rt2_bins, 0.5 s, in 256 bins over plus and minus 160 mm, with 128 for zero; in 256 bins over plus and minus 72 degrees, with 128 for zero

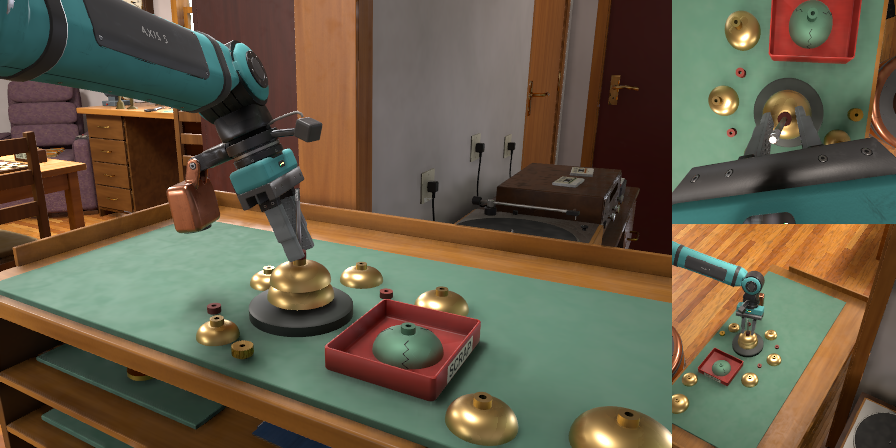R 734 35 105, 8 -38 -92, -98 -22 0, 32. Camera 137 -337 341, 85 45 -28, 47 -89 -1

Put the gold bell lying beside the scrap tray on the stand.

0 129 128 153 128 128 128 179
